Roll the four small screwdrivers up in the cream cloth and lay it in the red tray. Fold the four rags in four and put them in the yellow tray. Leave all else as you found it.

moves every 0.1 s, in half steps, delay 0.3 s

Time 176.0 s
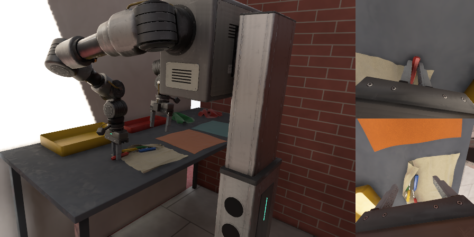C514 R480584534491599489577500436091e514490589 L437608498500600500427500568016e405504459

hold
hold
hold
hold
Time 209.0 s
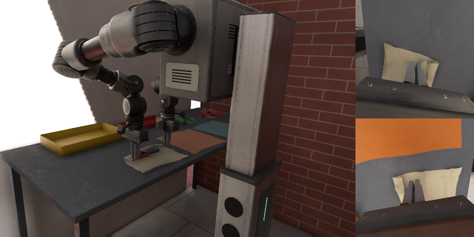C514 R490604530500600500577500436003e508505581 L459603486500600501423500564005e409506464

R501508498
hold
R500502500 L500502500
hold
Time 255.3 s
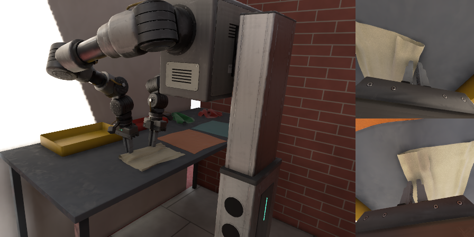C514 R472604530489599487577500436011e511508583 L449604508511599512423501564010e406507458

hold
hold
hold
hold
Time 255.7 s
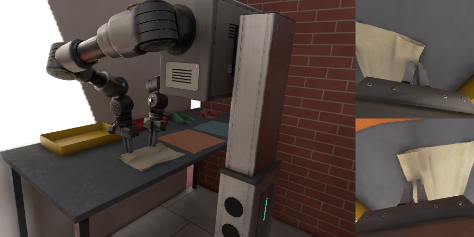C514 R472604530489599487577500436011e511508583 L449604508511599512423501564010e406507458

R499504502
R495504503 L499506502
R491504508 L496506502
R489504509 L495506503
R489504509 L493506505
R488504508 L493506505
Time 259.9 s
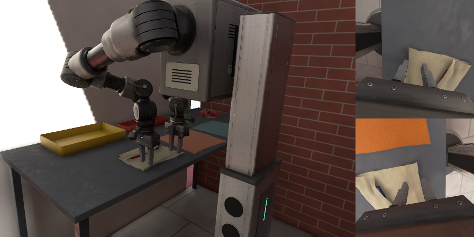C514 R500604514496600496577500436034e504514575 L471604482503600504423500564035e414514466

R488528505 L499526510
R490524505 L498522509
L499510504
hold
hold
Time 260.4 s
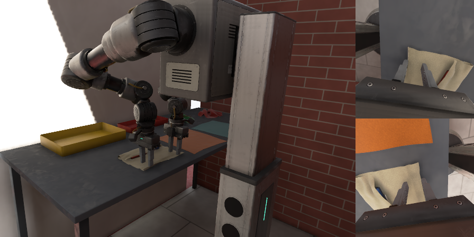C514 R498607515497600496577500436034e505516574 L471607483503600504423500564035e414516466

hold
R500504500
R500506500 L500504500
R500506500 L500506500
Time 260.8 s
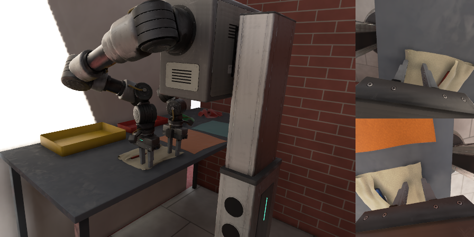C514 R498608515497600496577500436034e505516574 L471608484503600504423500564035e414516466

R500506500 L500508500
R497506500500500500492 L500506500500500500492
R496504502 L496504502
R495504503500500500490 L495504503500500500485
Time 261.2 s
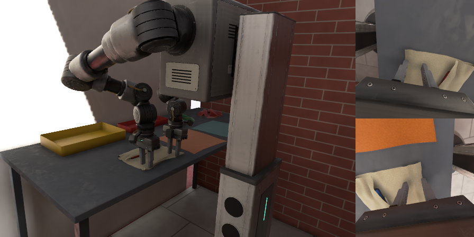C514 R498608515497600496577500436034e505516574 L471608484503600504423500564035e414517465

R495504503500500500490 L493502505
R495506506500500500490 L495504506500500500492
R495506506 L492506506
R493506508502500501493 L492506506500500500494
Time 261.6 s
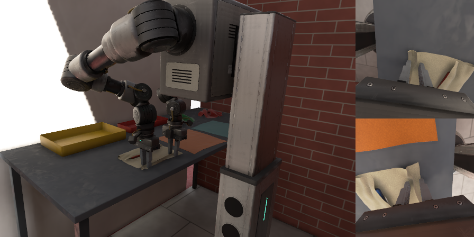C514 R497608515497600496577500436019e506516575 L471608484503600504423500564020e414517465

R491506508502500501493 L491506508500500500494
R492506506500500500495 L492506506
R495506506
hold
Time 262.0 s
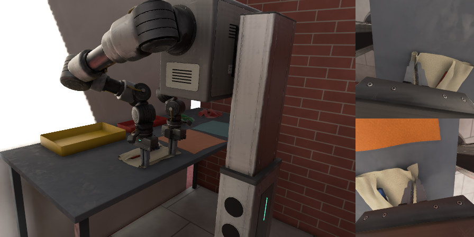C514 R496608516497600496577500436006e506516575 L470608485503600504423500564005e413516464

hold
hold
hold
R499498504 L495496503
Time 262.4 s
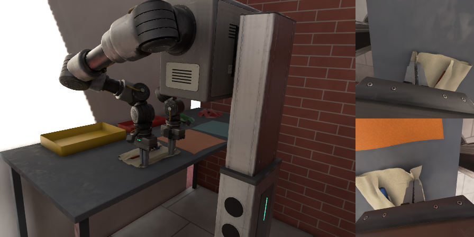C514 R495608517497600496577500436001e506516575 L469608486504600504423500564005e413516464

R495488506 L493486505
R489472509 L489474509500500500495
R485462514498500499500 L487464512
R481460516497500497500 L481462516498500499500
R479464519498500496500 L478464516495500496500
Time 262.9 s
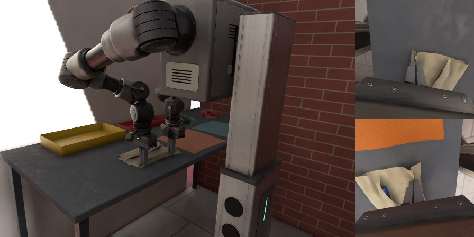C514 R495607518497600496577500436001e506515576 L468606486504600504423500564002e413515464

R475468520497500495500 L476466519494500495500
R475470520497500495500 L473470522495500496500
R472474523494500495500 L471474525497500495500
R471478525494500492500 L469478526495500493500
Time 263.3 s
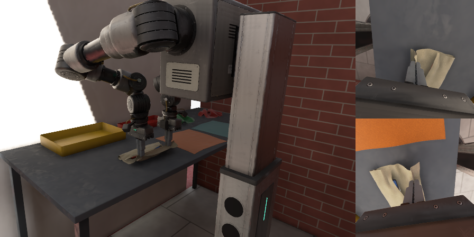C514 R491598521498600495577498436001e505507579 L464598489505600502423503564002e410508465

R467484527494500492500 L467484527494500492500
R465488528492500491500 L467490527492500491500
R465494528492500491500 L465494528492500491500
R465498528492500491500e499482502 L465496528491500489500e497482503
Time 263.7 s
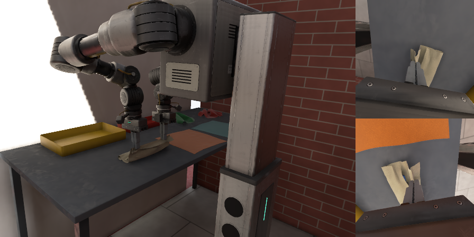C514 R485593526503600491576492436001e507501582 L458593494509600499424508564002e407502463

R467504527491500489500 L465502528491500489500e502488507
R468508528489500488500 L467510527490500487500e505494510
R469516526489500488500 L469516526490500487500e510504513
R469518526490500487500 L471518525489500488500
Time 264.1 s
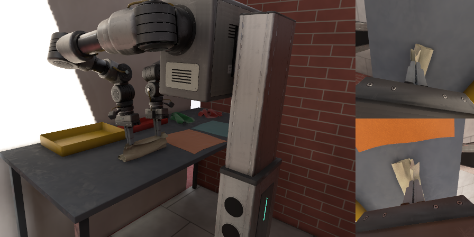C514 R477592532511598484575482437001e507497583 L450591501517598492425518563002e406498462

R477516517494500489500 L478516516492500491500
R485510511495500493500 L487512510494500495500
hold
L499502502
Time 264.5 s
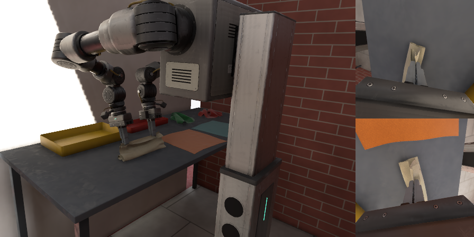C514 R471594537519595477573471439001e504498580 L445594506526595485427529561002e408499466

hold
R500504500
hold
hold
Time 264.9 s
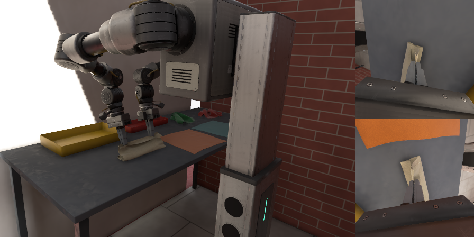C514 R471595538520595477573469439001e503499579 L444595506526595484427531561002e409499467

hold
R499504502498500499500 L499506502500500497500
R495510503497500497500 L496510502498500496500
R491516508497500495500 L492516506497498495500
R487520510497500495500 L489520509497498495500
